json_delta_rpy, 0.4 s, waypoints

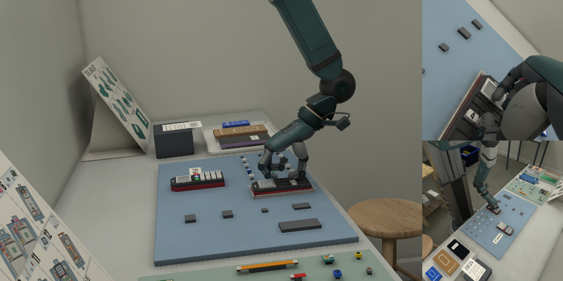R 404 55 834, 9 1 -100, 99 11 9, 11, tips 17 28 107, 18 65 108, 6 44 74. Camera 462 1191 1249, 8 -96 -26, -99 -5 -9

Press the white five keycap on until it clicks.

{"arm": {"position": {"x": -0.8, "y": 0.2, "z": -20.3}, "rotation": {"roll": -0.1, "pitch": -0.3, "yaw": 0.1}, "thumb": {"thumb_x": -0.1, "thumb_y": 0.2, "thumb_z": 0.0}, "index": {"index_x": 0.0, "index_y": 0.0, "index_z": -0.1}, "middle": {"middle_x": 0.4, "middle_y": 0.2, "middle_z": -0.1}}}
